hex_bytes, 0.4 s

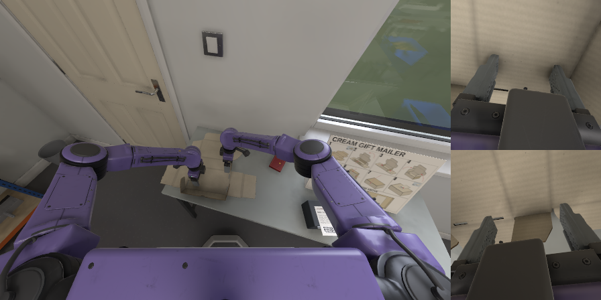R 18 721 420, -1 100 -4, 17 5 98, 94. L -145 754 350, 0 100 0, -17 0 -99, 76. Base. Head 0 55. Camera 769, 0 82 57, 100 0 0

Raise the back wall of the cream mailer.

7D37EA7D68187FB804000800800800800800800300800800800800800
